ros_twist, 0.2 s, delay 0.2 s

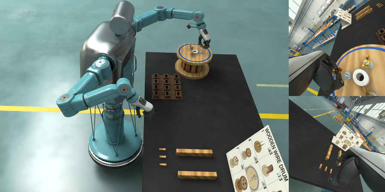R 364 -416 1105, 0 1 -100, 100 -1 0, 26, tips 15 18 124, 15 75 125, 6 43 74. L 565 407 1044, 0 0 -100, -80 59 0, 5, tips 18 -32 106, 18 -60 108, 7 -45 63. Base. Camera 596 -1323 2157, -18 70 -69, 96 28 2

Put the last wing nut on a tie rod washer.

right_twist: {linear: {x: 0.000, y: 0.000, z: 0.000}, angular: {x: 0.00, y: 0.00, z: 0.00}}
right_gripper: {position: 0.025}
right_thumb: {thumb_x: 0.000, thumb_y: 0.000, thumb_z: 0.000}
right_index: {index_x: 0.000, index_y: 0.000, index_z: 0.000}
right_middle: {middle_x: 0.000, middle_y: 0.000, middle_z: 0.000}
left_twist: {linear: {x: 0.000, y: 0.000, z: 0.000}, angular: {x: 0.00, y: 0.00, z: 0.00}}
left_gripper: {position: 0.000}
left_thumb: {thumb_x: 0.000, thumb_y: 0.000, thumb_z: 0.000}
left_index: {index_x: 0.000, index_y: 0.000, index_z: 0.000}
left_middle: {middle_x: 0.000, middle_y: 0.000, middle_z: 0.000}
cmd_vel: {linear: {x: 0.000, y: 0.000}, angular: {z: 0.00}}
